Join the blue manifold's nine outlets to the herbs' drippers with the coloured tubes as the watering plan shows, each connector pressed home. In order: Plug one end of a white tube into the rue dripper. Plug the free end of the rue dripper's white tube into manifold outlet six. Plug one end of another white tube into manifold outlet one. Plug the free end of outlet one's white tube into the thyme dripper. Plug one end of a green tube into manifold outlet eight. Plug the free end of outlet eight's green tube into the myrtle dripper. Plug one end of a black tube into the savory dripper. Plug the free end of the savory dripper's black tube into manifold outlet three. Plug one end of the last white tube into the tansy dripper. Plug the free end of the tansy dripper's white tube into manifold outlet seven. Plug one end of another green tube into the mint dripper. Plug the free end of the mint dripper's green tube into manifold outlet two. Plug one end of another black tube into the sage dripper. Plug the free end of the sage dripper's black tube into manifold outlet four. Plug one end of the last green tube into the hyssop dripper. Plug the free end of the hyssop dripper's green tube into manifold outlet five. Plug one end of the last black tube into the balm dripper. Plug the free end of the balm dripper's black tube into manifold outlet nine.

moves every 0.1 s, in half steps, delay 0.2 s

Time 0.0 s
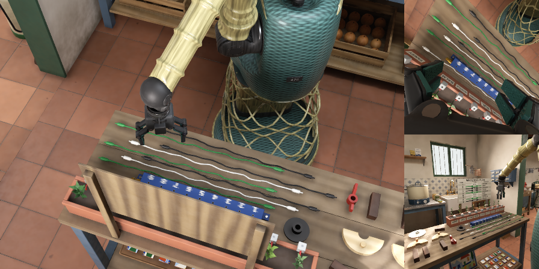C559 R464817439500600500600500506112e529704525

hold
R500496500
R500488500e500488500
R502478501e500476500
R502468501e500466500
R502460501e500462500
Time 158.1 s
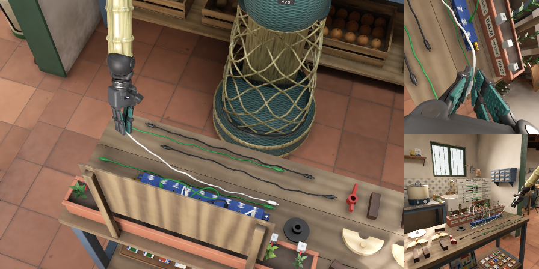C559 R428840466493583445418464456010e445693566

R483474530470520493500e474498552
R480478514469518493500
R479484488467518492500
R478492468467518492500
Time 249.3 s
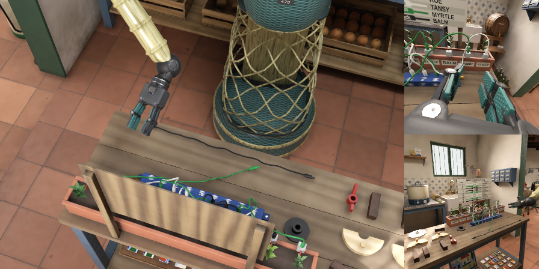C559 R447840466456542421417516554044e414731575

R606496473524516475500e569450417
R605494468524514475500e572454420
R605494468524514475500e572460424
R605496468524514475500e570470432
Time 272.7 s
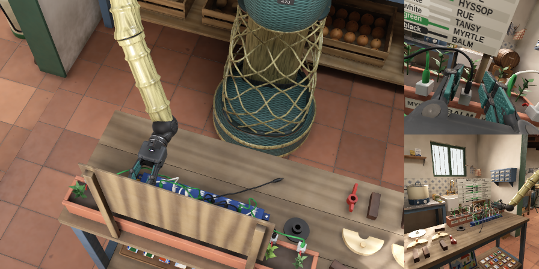C559 R445843410466504406406501534044e437745532

R515498535
R523496560503500499500e487480523
R528496581505502498500e485470531
R534494593509506493500e479468539
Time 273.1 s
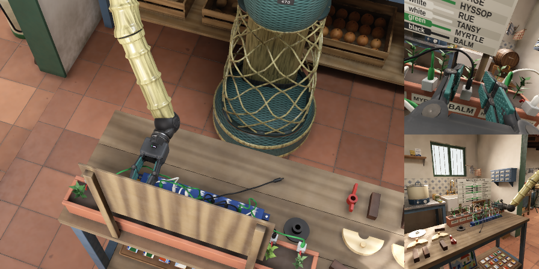C559 R448843417466505406406501534044e435742535

R537496597514510484500e476464547
R536498600520512480500e480458550
R538496601523512479500e481456551
R543492599523514477500e487454548
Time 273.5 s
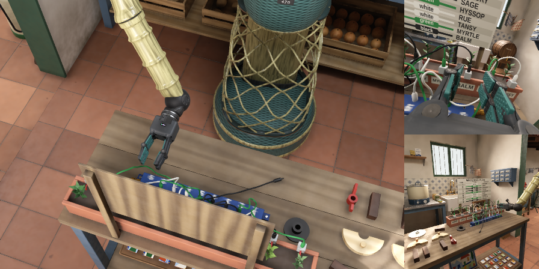C559 R455842438461518410409506541044e430734545

R548490594523514477500e493456542
R564492568525514477500e510458519
R585494525525514477500e540458478
R600494490525512477500e562460452
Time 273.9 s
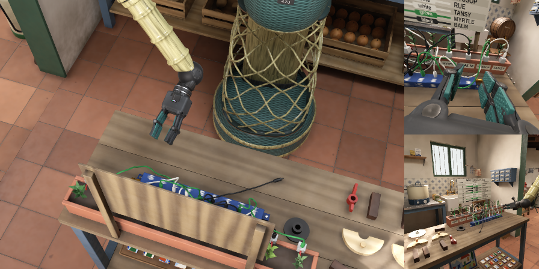C559 R466840458458541419415514551044e429725553

R607496471525512477500e570464443
R604494466523514477500e573470441
R602496465523514477500
R602496465523512477500
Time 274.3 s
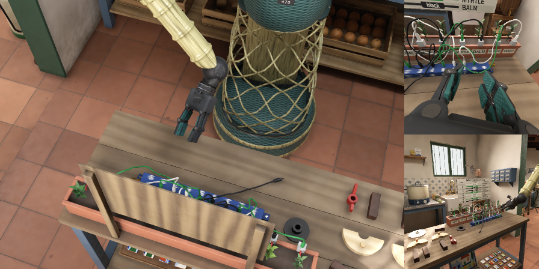C559 R488839453459561433424517562044e443717541

R603496463523512477500
R600494464523512477500
R600494464523512477500
R600496464523512477500
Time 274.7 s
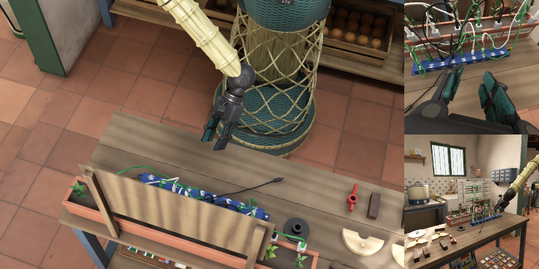C559 R508839446464577447432518572044e454715533

R600496464523512477500
R599494464523512477500
R600494464523512477500
R600498464523512477500
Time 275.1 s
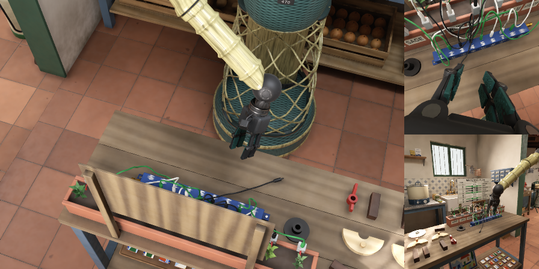C559 R531838439474590465443514581044e466717523

R599500464521512478500
R589518467521512478500
R568550476523512477500
R542574485521512478500
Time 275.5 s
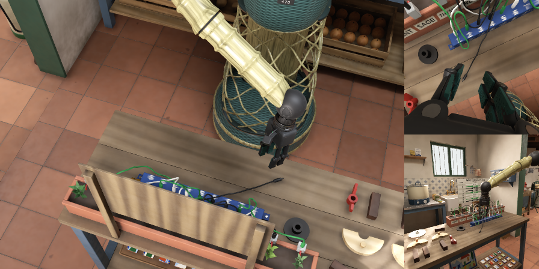C559 R553837431488598484453508588044e477726512

R515580493515510482500
R503568499511508487500
R497548501
R497530501501502498500
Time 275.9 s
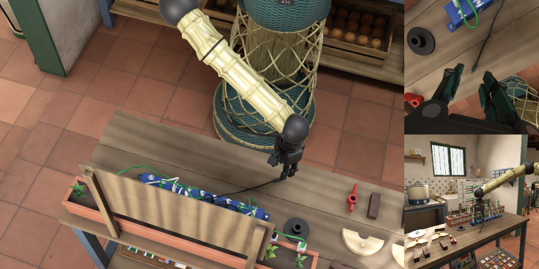C559 R561854428502600501462500593044e480746503

R497516501501500498500
R497508501
R500504500
hold
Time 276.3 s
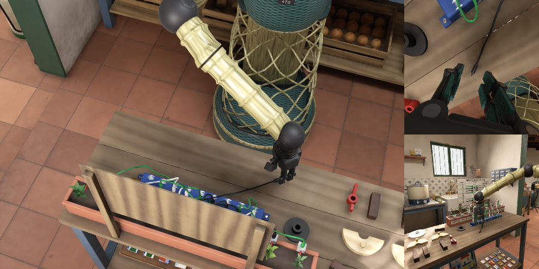C559 R561858428504600502463500593044e479749502

hold
hold
hold
hold
R499500502
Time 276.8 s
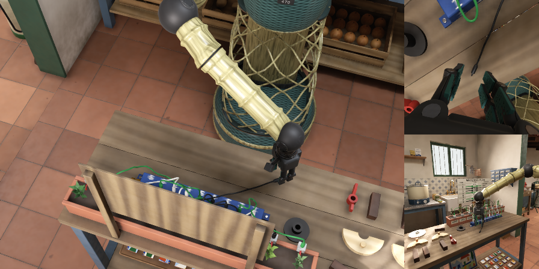C559 R561859428504600502463500593044e479749502

hold
hold
hold
R490516498500504500476
R481536499500508500500
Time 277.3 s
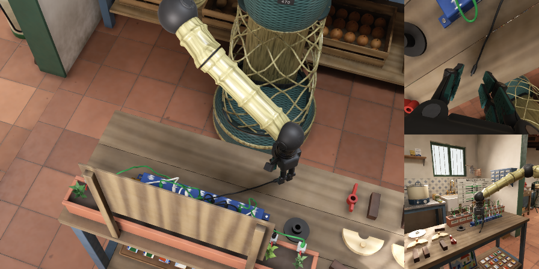C559 R561859428504600502463500593044e479749502

R478548503500510500500
R478548501500508500500
R487540502500506500500
R493532502500506500500
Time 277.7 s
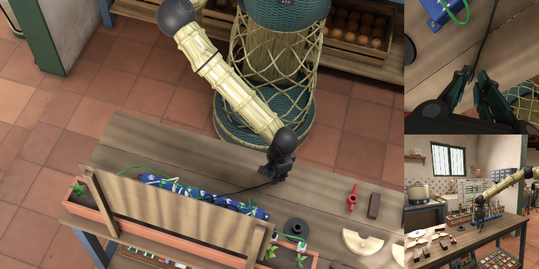C559 R556868428504600502469500595020e478754502

R497524501
R500518500
R502510501
R502504501
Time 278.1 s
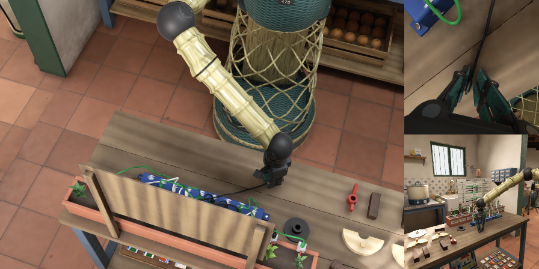C559 R555874428504600502471500596020e478757501

hold
hold
R500502500498500499480
hold
hold
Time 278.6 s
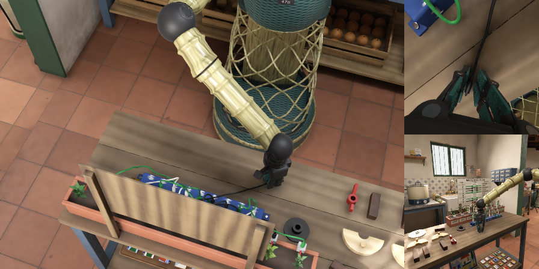C559 R555874428503600501471500596014e478757501

hold
R500488500
R500464500
R495438502497494508500
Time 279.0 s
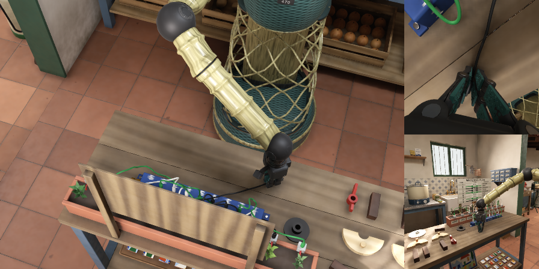C559 R555874428504600501471500596011e477756501

R485422505492486516500e501438515
R473422509490482522500
R457434512487478523500
R443452517487476525500
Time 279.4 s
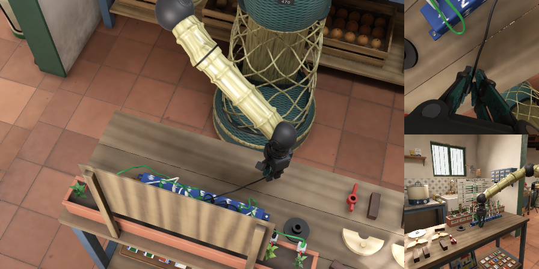C559 R553860429496600496464502593011e477748503

R435466521484476526500
R429478521482476525500
R426488522483476524500
R423492523483478524500
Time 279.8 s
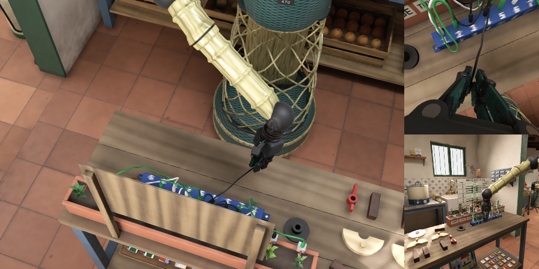C559 R540851433480596482447505585011e475733510

R422494522481478523500
R423494523479478522500
R423494523477480521500
R422496522475480521500
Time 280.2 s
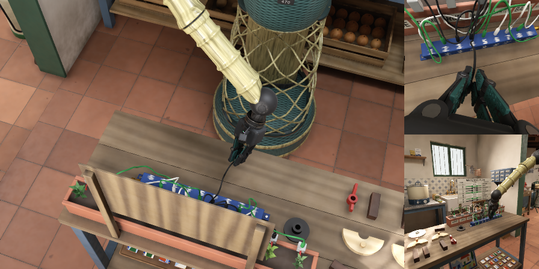C559 R520849438468587462430506572011e467721520

R423496523475480521500
R423494523473482520500
R422494522472484519500
R423494523472484519500
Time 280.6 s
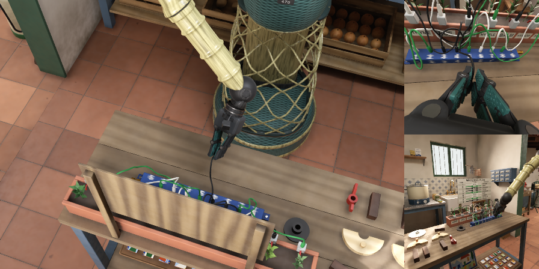C559 R503847443463572441419507559011e458718528

R424494521472486519500
R425496519470488519500
R425498519468488518500
R423502512468488518500
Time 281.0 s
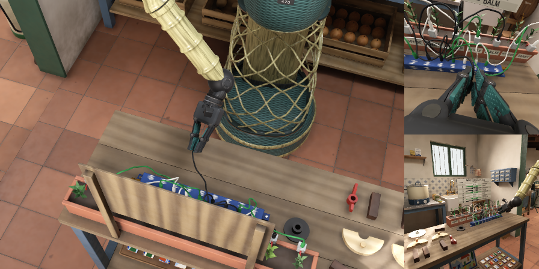C559 R486846448463552423412507547011e444723536

R424508504467490520500e455552518
R426516492467492520500e466556505
R430524481467492520500e478566490
R431530466470494519500
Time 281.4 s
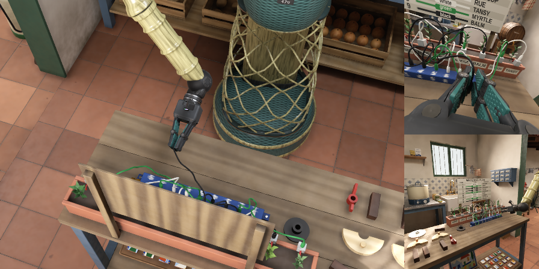C559 R471847450464530412408505539011e435731541

R434534448475496516500
R446532433483498513500
R460526428e514540469
R473518439497500501500e516522474
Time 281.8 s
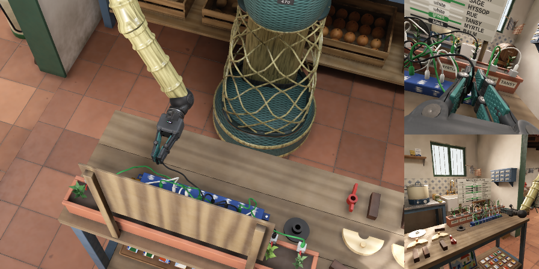C559 R455855439466505406406500534011e431748536

R484510456
R491504473
R494502483
R497502490
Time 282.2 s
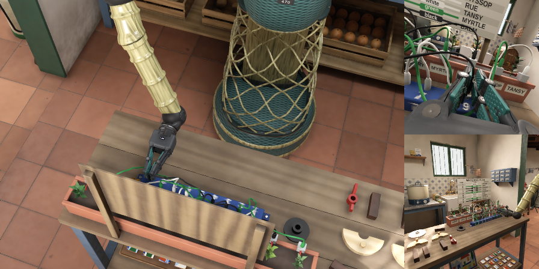C559 R451858429466503406406500534011e434751532

hold
hold
hold
R504500508
R505502515
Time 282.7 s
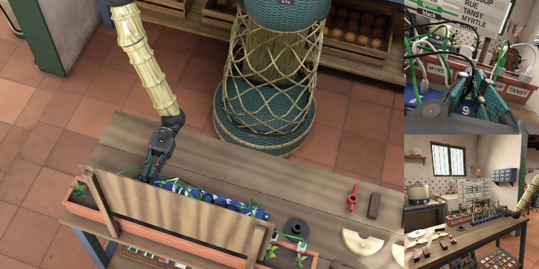C559 R451858427466504406406500534011e434752532

R504504512
R501508504
R498508493
R497502486
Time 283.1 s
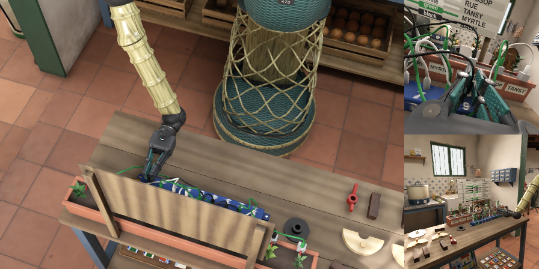C559 R451859430466504406406500534011e434752532

R496498482
R496498482
R497498490
R501496503
